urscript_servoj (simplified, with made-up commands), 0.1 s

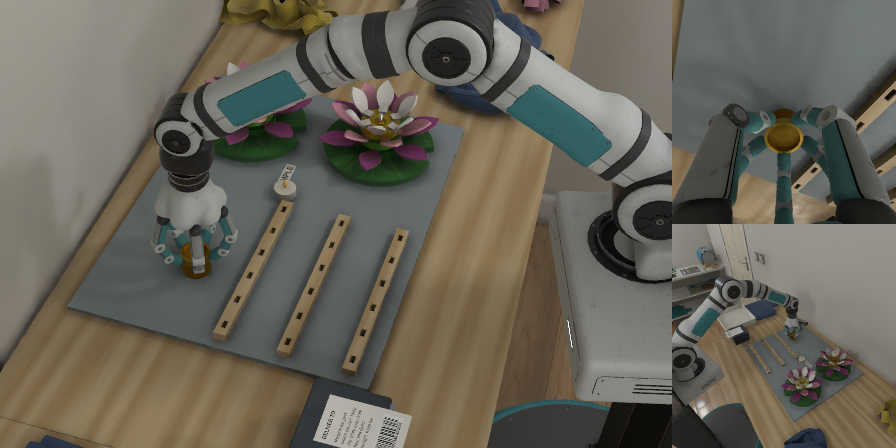R joints 9 50 76 0 54 -149, 701 -98 50, 1 0 -100, -77 64 0, 43, tips 0 -30 146, 28 -9 146, 17 24 147, -17 24 146, -28 -9 146. Torso joints 622. Base. Camera 479 1027 1246, 0 -71 -71, -100 -3 3
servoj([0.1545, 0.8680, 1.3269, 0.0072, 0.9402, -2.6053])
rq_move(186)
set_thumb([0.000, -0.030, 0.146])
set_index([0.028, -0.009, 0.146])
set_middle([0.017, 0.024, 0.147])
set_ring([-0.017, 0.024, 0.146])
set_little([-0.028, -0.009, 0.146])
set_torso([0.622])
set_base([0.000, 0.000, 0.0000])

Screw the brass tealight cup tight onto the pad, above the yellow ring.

rq_move(213)
set_thumb([0.000, -0.019, 0.142])
set_index([0.014, -0.004, 0.140])
set_middle([0.007, 0.010, 0.139])
set_ring([-0.008, 0.011, 0.140])
set_little([-0.014, -0.005, 0.140])
